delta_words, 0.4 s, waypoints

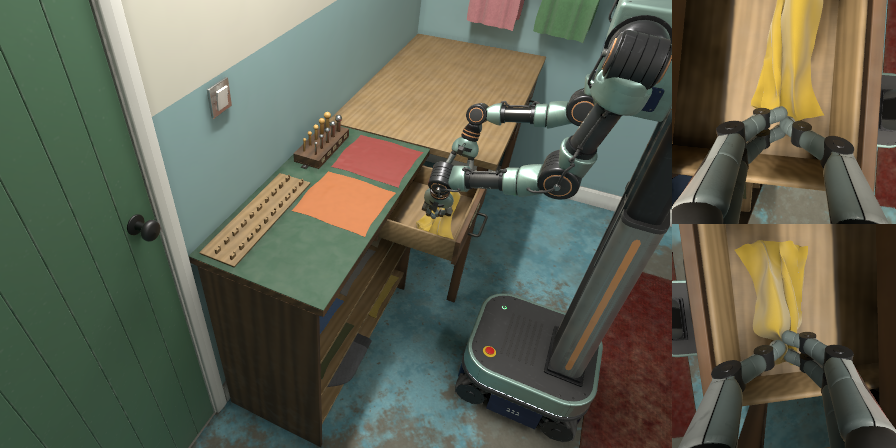R 423 1029 1432, -24 94 -25, -87 -10 48, 0, tips 0 -7 144, 12 6 146, -12 6 146. L 336 1045 1256, 11 91 41, 91 7 -42, 0, tips 0 4 143, 12 -5 146, -12 -4 146. Base. Camera 1828, 0 66 75, 100 -1 0

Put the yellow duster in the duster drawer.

R right 0 open 1t500505498i500497499m500496498 L right 13 down 55 away 18 tipnear 2 cw 2 tipright 3t500500501i500500500m500501500 B500500500
